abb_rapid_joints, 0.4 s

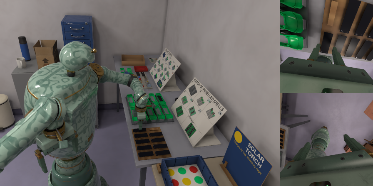R joints 118 93 -63 139 -128 165 -174, 238 -364 317, 1 1 -100, -43 -90 -1, 110. L joints 62 50 -64 125 111 -124 134, 393 208 57, 1 0 -100, 39 -92 0, 40. Torso joints 295. Base. Camera 601 -789 895, -19 84 -51, 97 25 6
T_ROB_R: MoveAbsJ [118.2,93.0,-62.6,139.4,-127.6,165.0,-173.6], vmax, fine, tool0;
T_ROB_R: g_MoveTo 110.0;
T_ROB_L: MoveAbsJ [61.5,49.8,-64.4,125.2,110.7,-123.5,134.0], vmax, fine, tool0;
T_ROB_L: g_MoveTo 40.0;
Set_torso [294.9];
Set_base [0.0,0.0,0.0];

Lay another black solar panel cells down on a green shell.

T_ROB_R: MoveAbsJ [118.3,93.0,-62.8,139.5,-127.4,164.6,-173.3], vmax, fine, tool0;
T_ROB_L: MoveAbsJ [59.1,49.4,-62.9,124.8,109.2,-123.9,133.2], vmax, fine, tool0;
